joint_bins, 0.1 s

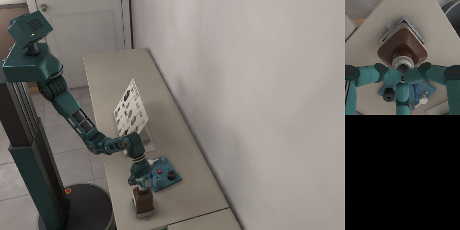R joints 39 38 93 -14 -93 -164, 470 -349 203, 0 0 -100, -49 87 0, 6, tips 0 -11 135, 10 6 135, -9 5 135. Torso joints 704. Base. Camera 463 -1207 1377, 12 75 -66, 99 -13 3

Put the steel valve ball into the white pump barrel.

128 126 128 128 130 128 0 128 128 128 128 128 128 128 128 128 128 128 128 128
